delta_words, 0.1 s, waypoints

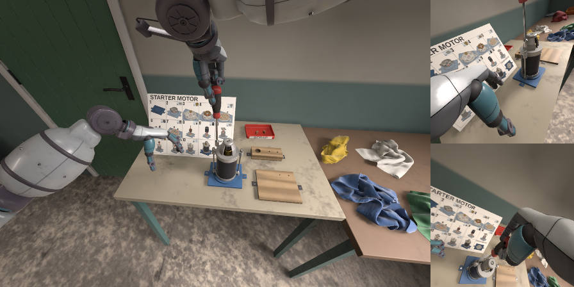R -8 222 448, 7 100 2, 38 -4 93, 9, tips 14 38 152, 24 79 154, 9 56 79. L -198 485 432, 23 95 -20, -65 0 -76, 111, tips 21 8 153, 34 -123 155, 9 -124 154. Base. Camera 610, 0 69 73, 100 0 0

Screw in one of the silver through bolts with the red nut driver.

R near 6 ccw 48 tipleft 1 close 9t511541482i507459481m500500500 L left 1 down 1 tipright 1 open 1t500499500i500500500m500500500 B500500500
